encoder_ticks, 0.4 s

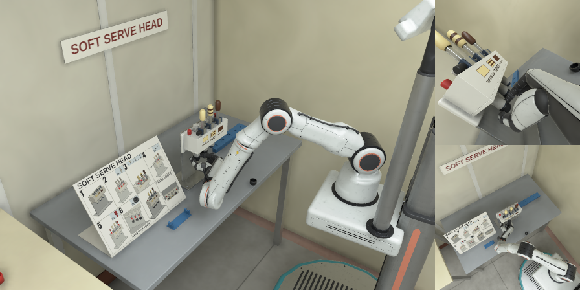R joints -29 61 94 119 -100 91, 731 49 127, 93 -33 -13, -33 -94 0, 13, tips 22 43 176, 22 89 177, 9 64 89, -14 60 80, -31 59 72. Torso joints 529. Base. Camera -67 1296 1128, 41 -74 -53, -87 -50 1
1721,2739,3115,3403,914,3080,13,22,43,176,22,89,177,9,64,89,-14,60,80,-31,59,72,529,0,0,2048

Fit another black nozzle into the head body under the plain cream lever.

1720,2743,3112,3405,915,3078,16,23,40,177,22,92,178,9,64,90,-14,61,79,-30,59,72,528,0,0,2048
